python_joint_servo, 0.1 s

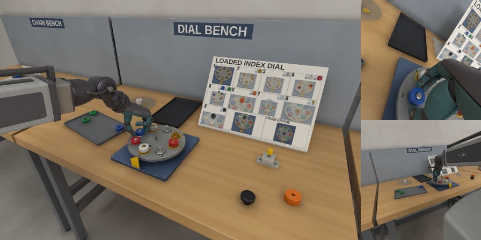R joints 10 82 20 -8 -46 14, 646 -105 65, 0 0 -100, 94 -34 0, 37, tips 15 22 122, 24 74 123, 7 73 123, -8 30 72, -18 31 64. Torso joints 618. Base. Camera 138 -590 494, 74 45 -50, 50 -86 -3
arm.servo_j([0.168, 1.427, 0.020, -0.146, -0.798, 0.249])
arm.gripper.move(0.037)
arm.move_thumb(0.015, 0.022, 0.122)
arm.move_index(0.024, 0.074, 0.123)
arm.move_middle(0.007, 0.073, 0.123)
arm.move_ring(-0.008, 0.030, 0.072)
arm.move_little(-0.018, 0.031, 0.064)
torso.move(0.618)
base.move(0.000, 0.000, 0.000)

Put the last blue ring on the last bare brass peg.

arm.servo_j([0.166, 1.432, 0.020, -0.146, -0.803, 0.250])
arm.gripper.move(0.040)
arm.move_thumb(0.015, 0.020, 0.122)
arm.move_index(0.024, 0.076, 0.123)
arm.move_middle(0.007, 0.075, 0.123)
arm.move_ring(-0.008, 0.031, 0.075)
arm.move_little(-0.018, 0.032, 0.069)
